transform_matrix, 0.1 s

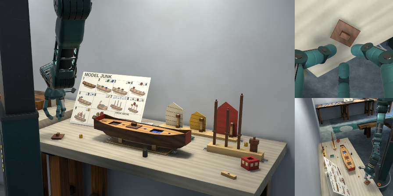R 105 525 851, 0 0 -100, -48 -88 0, 27, tips 0 -22 153, 19 11 153, -19 11 153. Base. Camera -227 -1280 1377, 40 89 -24, 91 -41 0
matrix: 0.876 -0.483 0.002 0.105 -0.483 -0.876 0.001 0.525 0.001 -0.002 -1.000 0.851; gripper: 0.027; thumb: 0.000 -0.022 0.153; index: 0.019 0.011 0.153; middle: -0.019 0.011 0.153
base: 0.000 0.000 0.000

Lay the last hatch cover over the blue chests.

matrix: 0.876 -0.483 0.002 0.105 -0.483 -0.876 0.002 0.525 0.001 -0.003 -1.000 0.826; gripper: 0.028
